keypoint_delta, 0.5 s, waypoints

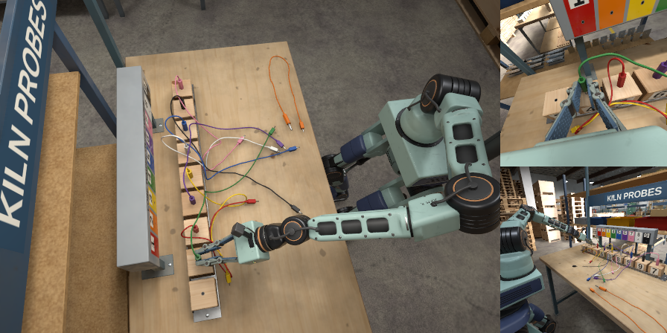R -91 883 132, -83 55 -15, -17 0 98, 16. Base. Camera 1008, 4 91 41, 100 -4 0

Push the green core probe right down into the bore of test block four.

R499518500496501516502501485 B500500500
